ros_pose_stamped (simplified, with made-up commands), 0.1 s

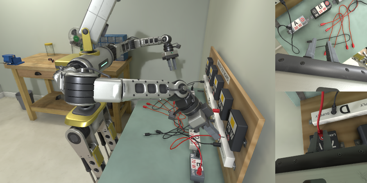R 631 -278 1078, 68 0 -73, 0 100 0, 12. L 452 390 1083, 31 -31 -90, -72 -70 0, 27. Base. Camera 491 -785 1474, -22 87 -44, 97 24 -3
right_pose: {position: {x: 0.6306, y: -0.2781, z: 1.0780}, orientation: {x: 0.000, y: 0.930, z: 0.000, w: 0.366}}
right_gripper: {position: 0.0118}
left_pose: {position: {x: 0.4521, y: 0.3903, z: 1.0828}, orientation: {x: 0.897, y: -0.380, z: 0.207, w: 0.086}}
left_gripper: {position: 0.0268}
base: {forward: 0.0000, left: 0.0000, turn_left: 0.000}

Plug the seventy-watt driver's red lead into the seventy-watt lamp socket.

right_pose: {position: {x: 0.6321, y: -0.2784, z: 1.0780}, orientation: {x: 0.000, y: 0.930, z: 0.000, w: 0.366}}
right_gripper: {position: 0.0000}
left_pose: {position: {x: 0.4522, y: 0.3904, z: 1.0826}, orientation: {x: 0.897, y: -0.380, z: 0.207, w: 0.086}}
base: {forward: 0.0002, left: 0.0000, turn_left: 0.000}
